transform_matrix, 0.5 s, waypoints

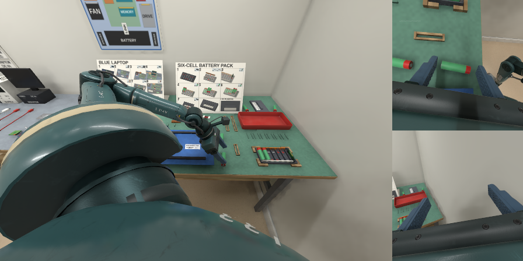R 431 -263 435, 93 35 -11, 37 -89 28, 110. L 378 272 49, 40 -46 -80, -74 -67 1, 74. Base. Head 53 42. Camera 79 67 490, 44 59 -67, 80 -60 0
right matrix: -0.001 0.370 0.929 0.431 0.299 -0.886 0.353 -0.263 0.954 0.278 -0.110 0.435; gripper: 0.110
left matrix: 0.535 -0.745 0.399 0.378 -0.589 -0.667 -0.456 0.272 0.606 0.009 -0.796 0.049; gripper: 0.074
base: 0.000 0.000 0.000
head: 0.926 0.738

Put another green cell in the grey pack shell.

right matrix: -0.001 0.370 0.929 0.431 0.299 -0.886 0.354 -0.263 0.954 0.278 -0.110 0.435
left matrix: 0.535 -0.745 0.399 0.383 -0.590 -0.667 -0.455 0.267 0.605 0.008 -0.796 0.030
head: 0.924 0.738
